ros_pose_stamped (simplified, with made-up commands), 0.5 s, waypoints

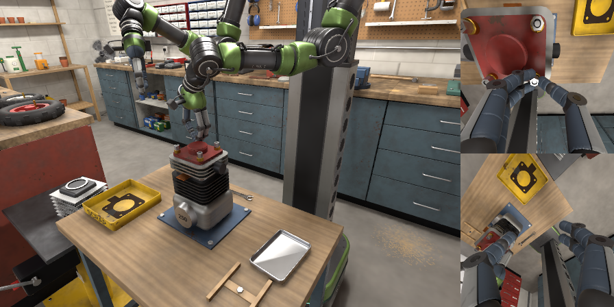R 535 -335 384, 0 0 -100, -59 -81 0, 70, tips 0 -45 145, 12 43 147, -12 43 146. L 510 -141 253, 0 1 -100, -11 -99 -1, 2, tips 0 8 145, 12 -11 147, -12 -10 147. Base. Camera 1027 395 549, -70 -56 -44, -61 79 -4
right_pose: {position: {x: 0.5348, y: -0.3348, z: 0.3843}, orientation: {x: -0.950, y: 0.312, z: -0.001, w: 0.001}}
right_gripper: {position: 0.0702}
right_thumb: {thumb_x: 0.0000, thumb_y: -0.0447, thumb_z: 0.1453}
right_index: {index_x: 0.0115, index_y: 0.0428, index_z: 0.1468}
right_middle: {middle_x: -0.0115, middle_y: 0.0426, middle_z: 0.1465}
left_pose: {position: {x: 0.5101, y: -0.1412, z: 0.2527}, orientation: {x: -0.998, y: 0.057, z: -0.001, w: 0.004}}
left_gripper: {position: 0.0017}
left_thumb: {thumb_x: 0.0000, thumb_y: 0.0083, thumb_z: 0.1449}
left_index: {index_x: 0.0115, index_y: -0.0110, index_z: 0.1470}
left_middle: {middle_x: -0.0115, middle_y: -0.0100, middle_z: 0.1474}
base: {forward: 0.0000, left: 0.0000, turn_left: 0.000}

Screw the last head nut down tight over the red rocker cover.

right_pose: {position: {x: 0.5352, y: -0.3350, z: 0.3841}, orientation: {x: -0.952, y: 0.307, z: -0.001, w: 0.000}}
right_gripper: {position: 0.0704}
right_thumb: {thumb_x: 0.0000, thumb_y: -0.0448, thumb_z: 0.1453}
right_index: {index_x: 0.0115, index_y: 0.0431, index_z: 0.1469}
right_middle: {middle_x: -0.0115, middle_y: 0.0429, middle_z: 0.1465}
left_pose: {position: {x: 0.5099, y: -0.1419, z: 0.2526}, orientation: {x: -0.964, y: 0.267, z: 0.001, w: -0.001}}
left_gripper: {position: 0.0000}
left_thumb: {thumb_x: 0.0000, thumb_y: -0.0088, thumb_z: 0.1356}
left_index: {index_x: 0.0115, index_y: 0.0043, index_z: 0.1392}
left_middle: {middle_x: -0.0115, middle_y: 0.0063, middle_z: 0.1397}
base: {forward: 0.0001, left: -0.0002, turn_left: 0.000}
